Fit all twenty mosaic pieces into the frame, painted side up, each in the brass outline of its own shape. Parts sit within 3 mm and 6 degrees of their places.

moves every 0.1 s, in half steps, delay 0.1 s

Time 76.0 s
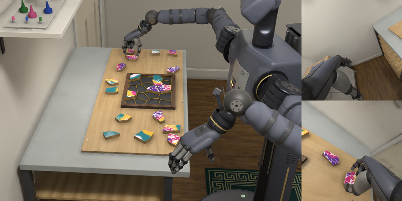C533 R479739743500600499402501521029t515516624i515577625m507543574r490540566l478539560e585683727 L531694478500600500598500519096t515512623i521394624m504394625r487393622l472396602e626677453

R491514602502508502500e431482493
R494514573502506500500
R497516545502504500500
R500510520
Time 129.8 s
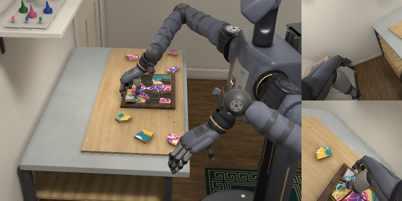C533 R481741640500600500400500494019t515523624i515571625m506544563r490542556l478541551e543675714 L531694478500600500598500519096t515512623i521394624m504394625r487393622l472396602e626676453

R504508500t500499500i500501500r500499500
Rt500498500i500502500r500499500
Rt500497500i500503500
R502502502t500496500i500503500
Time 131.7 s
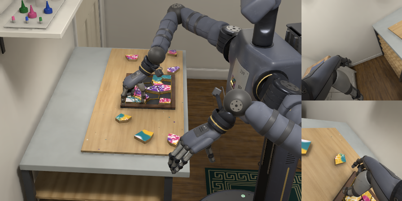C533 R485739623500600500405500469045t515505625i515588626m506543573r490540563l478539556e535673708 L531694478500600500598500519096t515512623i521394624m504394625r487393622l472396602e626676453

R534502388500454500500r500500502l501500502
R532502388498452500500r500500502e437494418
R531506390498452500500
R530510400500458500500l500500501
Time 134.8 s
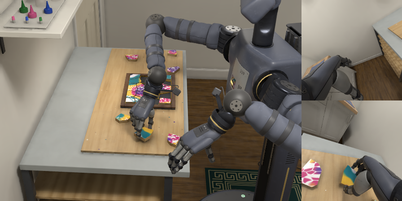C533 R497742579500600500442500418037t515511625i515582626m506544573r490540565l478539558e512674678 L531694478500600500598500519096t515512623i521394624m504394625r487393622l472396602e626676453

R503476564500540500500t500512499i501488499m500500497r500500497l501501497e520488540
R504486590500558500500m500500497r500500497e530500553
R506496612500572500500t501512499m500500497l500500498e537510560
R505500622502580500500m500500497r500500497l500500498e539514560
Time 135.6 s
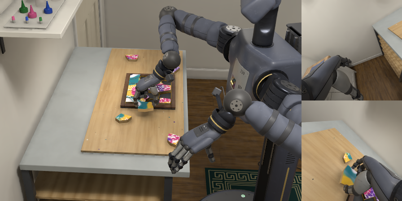C533 R498738621499600499400499500036t515511624i515582626m506544566r490540558l479541553e528674701 L531694478500600500598500519096t515512623i521394624m504394625r487393622l472396602e626676453

R504502628502584498500r499501499
R504502628502584500500
R504504628502584500500m500501499
R504502628502582500500r500501499
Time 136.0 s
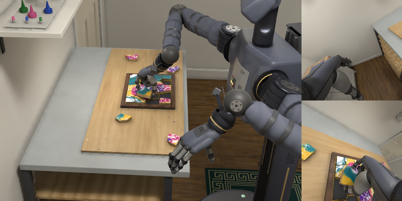C533 R498738649500600499418500558036t515511624i515582626m506544564r490541557l478541551e539675711 L531694478500600500598500519096t515512623i521394624m504394625r487393622l472396602e626676453

R504504628502582498500
R503506626502582498500
R502508616502576500500
R503512600502566500500
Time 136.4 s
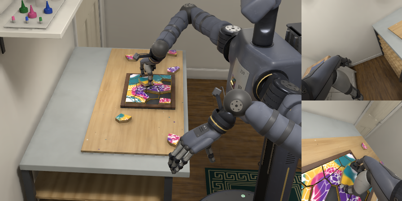C533 R499738675500600500465500594037t515511624i515582626m506545563r490542556l478541551e551677719 L531694478500600500598500519096t515512623i521394624m504394625r487393622l472396602e626676453

R503514570502546500500
R502512542500528500500
R502508520
R503504506502504500500
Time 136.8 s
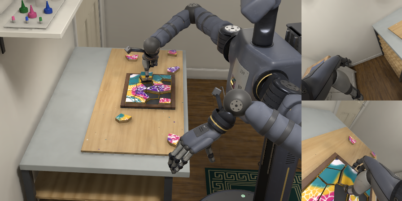C533 R499741689500600500495500600037t515511624i515582626m506545563r490542556l478541551e557678721 L531694478500600500598500519096t515512623i521394624m504394625r487393622l472396602e626676453

hold
hold
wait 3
R502500500
hold
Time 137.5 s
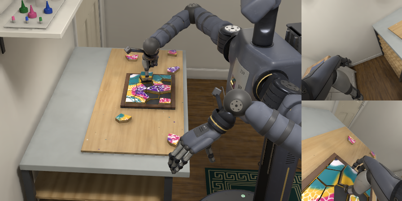C533 R499741689500600501496499600037t515511624i515582626m506545563r490542556l478541551e557678721 L531694478500600500598500519096t515512623i521394624m504394625r487393622l472396602e626676453

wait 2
R502506500
R500510500500498500500e477496492
R500514500e479496492
R500514502t500509499i501491499e479500492
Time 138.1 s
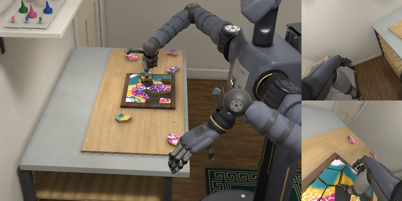C533 R498742689500600501495499600037t515511624i515582626m506545563r490542556l478541551e556678721 L531694478500600500598500519096t515512623i521394624m504394625r487393622l472396602e626676453

R502512502t500503500i500497500e479500494
R502506500t500499500i500501500
Rt500498500i500502500
Rt500497500i500503500
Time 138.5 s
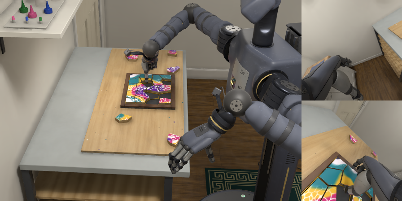C533 R498744689500600501495499600039t515510624i515583626m506545563r490542556l478541551e555677721 L531694478500600500598500519096t515512623i521394624m504394625r487393622l472396602e626676453

hold
Ri500502500m500500502r500499501l500499501
Rm500499505r500497503l501498503
Ri500501500m500498507r500499506l500498505
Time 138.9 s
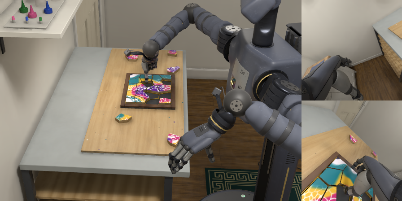C533 R498744689500600501495499600042t515508624i515586626m506545564r490541557l478541552e555677721 L531694478500600500598500519096t515512623i521394624m504394625r487393622l472396602e626676453

Rm500499507r500499505
R504492502m500500506l500500502
R502484504t500503500i500498500r500500505l501500504
R498480516t500504500i500496500r500500503l501500503
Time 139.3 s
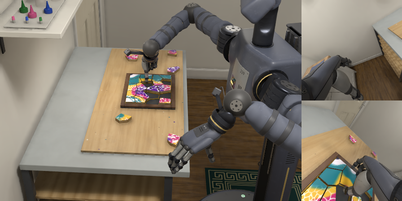C533 R498743689500600501495499600042t515507624i515586626m506543573r490540562l478539556e556677721 L531694478500600500598500519096t515512623i521394624m504394625r487393622l472396602e626676453

R492482535500502500500t500502500i500498500r500500503l501500503
R481488566498504500500t500503500i500497500l500500501
R472494594498504500500t500499500i500501500
R466498614500506500500t500499500
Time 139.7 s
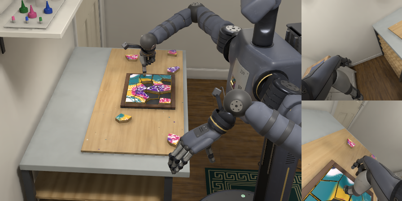C533 R495739699500600500497500600037t515511624i515583626m506543574r490540566l479539559e560677722 L531694478500600500598500519096t515512623i521394624m504394625r487393622l472396602e626676453

R463500625500506502500t500499500i500501500
R462502631500506502500
R461506629500506502500
R464512618502506502500
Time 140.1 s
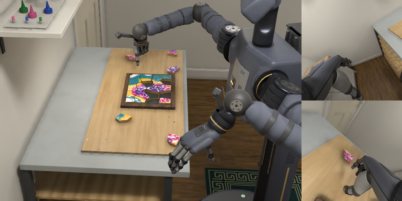C533 R487739726501600499501501600039t515510624i515584626m506543574r490540566l479539559e566677724 L531694478500600500598500519096t515512623i521394624m504394625r487393622l472396602e626676453

R470514600502504502500
R479518571
R488516541
R496512519502502500500
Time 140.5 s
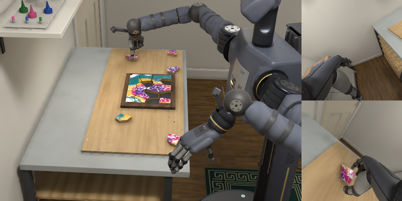C533 R481742745500600499504501600039t515510624i515584626m506543574r490540566l479539559e563678723 L531694478500600500598500519096t515512623i521394624m504394625r487393622l472396602e626676453

hold
R502502498500500502500
hold
hold
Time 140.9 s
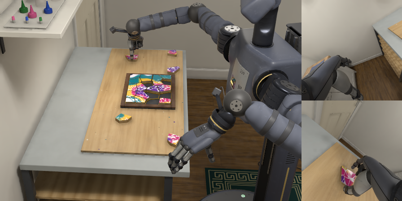C533 R481743746500600500504500600039t515510624i515584626m506543574r490540566l479539559e562678723 L531694478500600500598500519096t515512623i521394624m504394625r487393622l472396602e626676453

R502508500
R500516500t500504500i500497500
R502518498t500505500i500490500
R502514500i500495500
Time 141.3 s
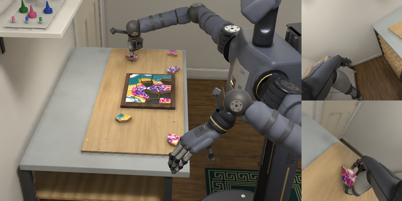C533 R480745746500600500504500600036t515512624i515582626m506543574r490540566l479539559e562678723 L531694478500600500598500519096t515512623i521394624m504394625r487393622l472396602e626676453

R504508500t500504500i500495500
Rt500501500
Rt501505500i501493499m500500499r500501499l500500499
R502498500t500509499i501489498m500500497r500500497l501500497
R502486500t500511499i501488498
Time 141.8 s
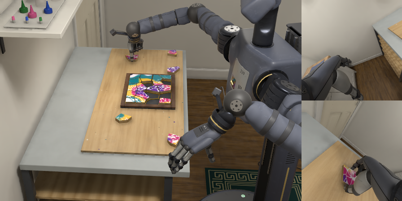C533 R480746746500600500504500600031t515514625i515577626m506543574r490540566l478539559e561678723 L531694478500600500598500519096t515512623i521394624m504394625r487393622l472396602e626676453

R502472500500498500500t500513498i501488498m500500497r500500497l501501497
R507466491500488500500m500500497r500500497l501501497
R512468481500474500500m500500497r500500497
R519476468500452500500m500500497r500500497l500500498
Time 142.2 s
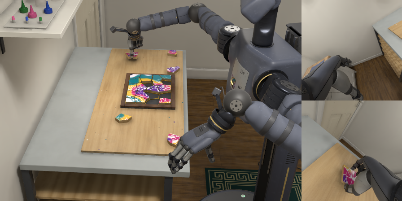C533 R480742745500600500501500600030t515515624i515576625m506543570r490540562l479540555e563678723 L531694478500600500598500519096t515512623i521394624m504394625r487393622l472396602e626676453

R523486453500432500500
R528494443500418500500m500500497r500501497l500500498e566510511 Le481492496
R531498436500410500500
R531500432498406500500m500500497l500501498
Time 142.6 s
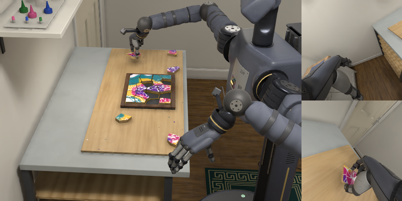C533 R485738736500600500456500590030t515515624i515576625m506544566r490540559l479540553e578678727 L531694478500600500598500519096t515512623i521394624m504394625r487393622l472396602e626676453

R533504432498404500500t501512499m500501498r499501499
R531502432498404500500
R531502434498404500500e532502499
R531500434498404500500m500501499r500501499l500501499e516506498
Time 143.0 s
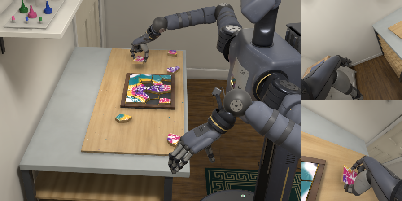C533 R491738721501600500408500540030t515515624i515576625m506544563r490541557l478541551e595680727 L531694478500600500598500519096t515512623i521394624m504394625r487393622l472396602e626676453

R531500434498404500500e500504500
R529502435498404500500e482502502
R529502435498406500500e466506504
R529502433498404500500e452504505
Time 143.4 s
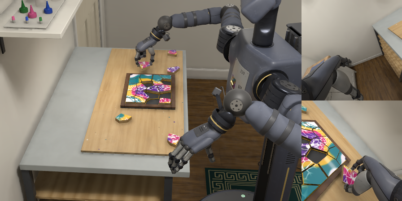C533 R497738707500600501404501471031t515515624i515576625m506545563r490542556l478542551e600681726 L531694478500600500598500519096t515512623i521394624m504394625r487393622l472396602e626676453

R531502432498404498500e436506505
R531500432498404498500
R531500432498404498500
R531502432498404498500
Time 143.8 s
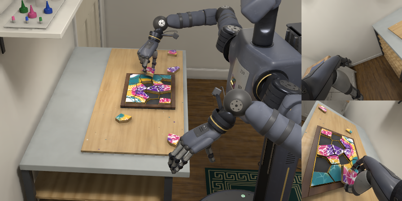C533 R503738692499600501446500416031t515515624i515576625m506545563r490542556l478542551e594683727 L531694478500600500598500519096t515512623i521394624m504394625r487393622l472396602e626676453

R531500432500404498500
R531500432500404498500
R531500432500404498500
R531502432500404498500
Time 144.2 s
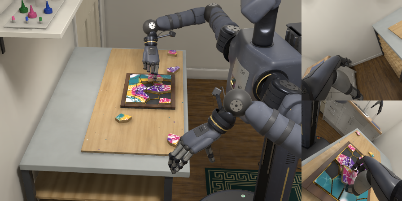C533 R509738678499600501514501401031t515515624i515576625m506545563r490542556l478542551e578679727 L531694478500600500598500519096t515512623i521394624m504394625r487393622l472396602e626676453

R531502432500404498500
R531502432500406498500
R531504434498408500500e388480453 Le477494496
R528508441498416500500e396482449
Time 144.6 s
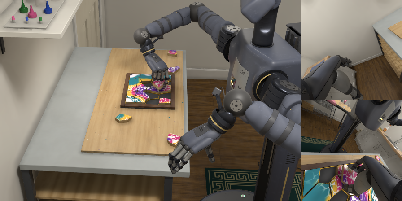C533 R515738663500600500576500434031t515515624i515576625m506545563r490542556l478542551e559676722 L531694478500600500598500519096t515512623i521394624m504394625r487393622l472396602e626676453

R523510451500428500500e408486447
R518512464500448500500e429492455
R514512478500468500500
R507508491500486500500
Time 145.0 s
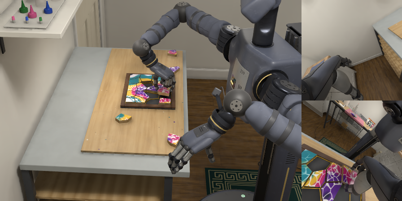C533 R519740652500600500598500482031t515515624i515576625m506545563r490542556l478542551e543673714 L531694478500600500598500519096t515512623i521394624m504394625r487393622l472396602e626676453

hold
hold
hold
R504506500
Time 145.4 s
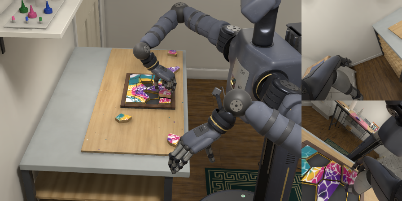C533 R520741651500600500599500489031t515515624i515576625m506545563r490542556l478542551e541673712 L531694478500600500598500519096t515512623i521394624m504394625r487393622l472396602e626676453

R504512500
R504514502
R502512502t501509499i501491499r500501500
R502510502t500503500i500497500
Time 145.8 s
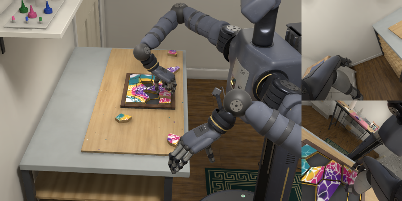C533 R520742651500600500599500488031t515515624i515576625m506545563r490542556l478542551e540674712 L531694478500600500598500519096t515512623i521394624m504394625r487393622l472396602e626676453

R502508500t500499500i500501500r500499500
Rt500498500i500502500r500499500
Rt500497500i500503500
R504502502t500497500i500503500
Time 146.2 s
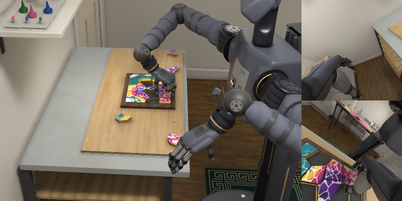C533 R520744651500600500599500488033t515513625i515577625m506545563r490542556l478542551e540674712 L531694478500600500598500519096t515512623i521394624m504394625r487393622l472396602e626676453

Rt500498500
Ri500502500
Ri500502500
R502500500
R502492500
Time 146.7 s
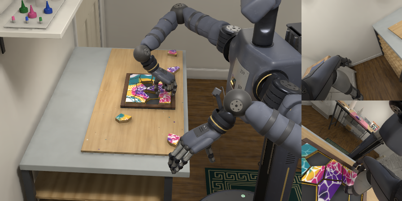C533 R520744651500600500599500488037t515510625i515580625m506545563r490542556l478542550e540674712 L531694478500600500598500519096t515512623i521394624m504394625r487393622l472396602e626676453

R502484498i500501500m500499502r500500502l500499501
R504482485t500501500m500498506r500500504l501497503
R507482469500502500500m500498507r500499503l500499504
R506486441500506500500m500499507r500499506l500499503
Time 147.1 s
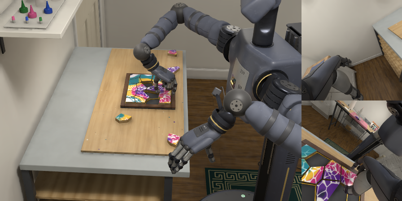C533 R520741650500600500599500488037t515510625i515581625m506544565r490542558l478540552e540674712 L531694478500600500598500519096t515512623i521394624m504394625r487393622l472396602e626676453

R507492415500508500500t500501500m500500506l500500506e436490444
R511498394500508500500r500500504e424490428
R512500384500508500500r500500502e420494414
R512502382498510500500r500500502e426500409
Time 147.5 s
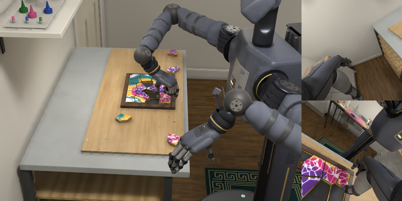C533 R521739633500600500599500483036t515511625i515581625m506543573r490541564l478539558e529672703 L531694478500600500598500519096t515512623i521394624m504394625r487393622l472396602e626676453

R512502382498510500500e431502403
R511502380498510500500e439502402
R511502380498510500500m500500501e447504397
R509502380498510500500e455508396
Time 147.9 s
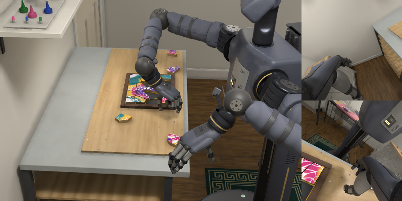C533 R523739608500600501597500477036t515512625i515581625m506543574r490541566l478540559e515671684 L531694478500600500598500519096t515512623i521394624m504394625r487393622l472396602e626676453

R509504380498510500500e463510395
R511510392498508500500 Le484490498
R508514409498508502500
R507516435
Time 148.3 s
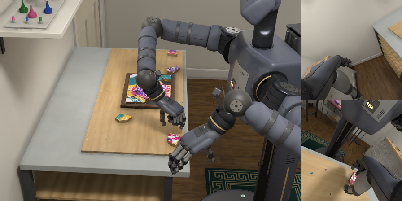C533 R525740583501600501596499470035t515512625i515581625m506543575r490541566l478540559e507671662 L531694478500600500598500519096t515512623i521394624m504394625r487393622l472396602e626677453

R506520463498504500500
R502512484498502500500
hold
hold
